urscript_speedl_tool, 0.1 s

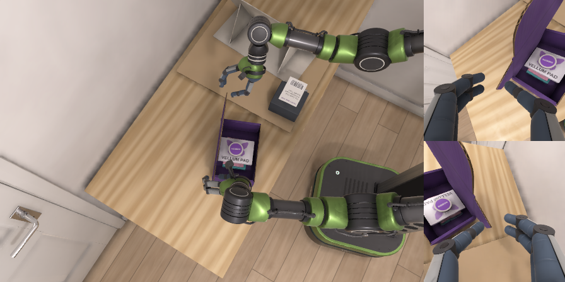R 56 1111 590, -60 77 -22, -69 -37 62, 34, tips 0 -26 146, 12 25 147, -12 25 146. L 5 1109 262, -51 77 39, 85 36 38, 34, tips 0 26 145, 12 -25 146, -12 -25 146. Base. Camera 2144, 0 94 33, 100 0 0

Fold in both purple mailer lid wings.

speedl(in_tool([-0.003, 0.004, -0.001, 0.00, 0.00, 0.00]), a=5) # right
rq_move(186) # right
set_thumb([0.000, 0.000, 0.000]) # right
set_index([0.000, 0.000, 0.000]) # right
set_middle([0.000, 0.000, 0.000]) # right
speedl(in_tool([0.000, 0.000, 0.000, 0.00, 0.00, 0.00]), a=5) # left
rq_move(186) # left
set_thumb([0.000, 0.000, 0.000]) # left
set_index([0.000, 0.000, 0.000]) # left
set_middle([0.000, 0.000, 0.000]) # left
set_base([0.000, 0.000, 0.00])
